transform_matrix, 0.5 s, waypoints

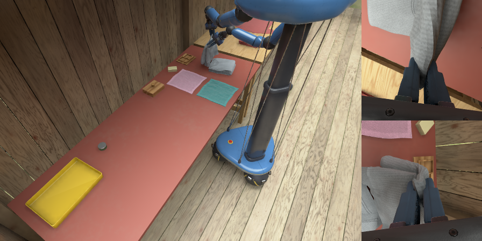R 554 237 1054, 40 62 -68, 42 54 73, 12. L 686 153 1058, -11 -17 -98, 59 78 -20, 13. Base. Camera -1140 914 2055, 67 -16 -73, -26 -96 -3
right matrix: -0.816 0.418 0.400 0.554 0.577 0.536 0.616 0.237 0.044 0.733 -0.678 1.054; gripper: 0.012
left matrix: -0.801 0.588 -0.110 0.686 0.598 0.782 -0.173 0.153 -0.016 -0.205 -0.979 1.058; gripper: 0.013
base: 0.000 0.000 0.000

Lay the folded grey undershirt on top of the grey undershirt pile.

right matrix: -0.799 0.376 0.470 0.468 0.601 0.525 0.602 0.118 -0.021 0.763 -0.646 0.919; gripper: 0.007
left matrix: -0.801 0.597 -0.050 0.600 0.599 0.799 -0.058 0.035 0.006 -0.077 -0.997 0.922; gripper: 0.007
